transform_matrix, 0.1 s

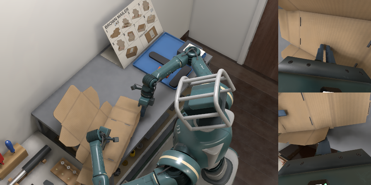R 371 -92 50, -4 42 -91, 11 -90 -42, 0. L 467 115 18, -1 -48 -87, -9 87 -48, 9. Base. Camera -81 859 1666, 27 -53 -80, -88 -47 2
right matrix: 0.993 0.107 -0.039 0.371 0.114 -0.902 0.417 -0.092 0.009 -0.418 -0.908 0.050; gripper: 0.000
left matrix: -0.996 -0.090 -0.011 0.467 -0.073 0.872 -0.485 0.115 0.053 -0.482 -0.875 0.018; gripper: 0.009
base: 0.000 0.000 0.000

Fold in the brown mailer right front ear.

right matrix: 0.993 0.112 -0.041 0.399 0.119 -0.902 0.416 -0.083 0.009 -0.418 -0.908 0.055
left matrix: -0.995 -0.095 -0.031 0.463 -0.069 0.874 -0.481 0.114 0.073 -0.476 -0.876 0.005; gripper: 0.011
